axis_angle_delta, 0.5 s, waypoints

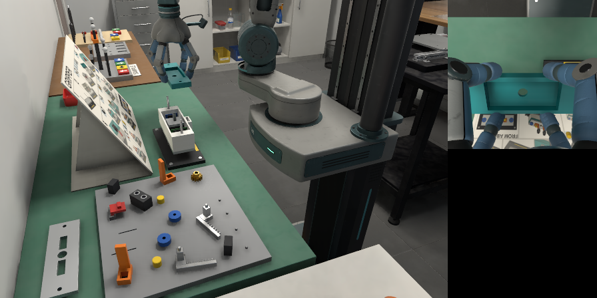R 328 -256 1011, 0 -1 -100, 72 70 0, 81, tips 0 -49 157, 50 0 157, 0 50 157, -50 0 157. Base. Camera 545 741 1359, -30 -80 -53, -93 36 -1

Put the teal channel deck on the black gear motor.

position: 3.9 14.5 -1.2; rotation: 0.81 0.25 0.53 0.9; gripper: 6.6; thumb: 0.0 1.8 -0.4; index: -2.8 0.0 -0.8; middle: -0.1 -2.9 -0.8; ring: 2.9 0.0 -0.8
base: 0.0 0.0 0.0
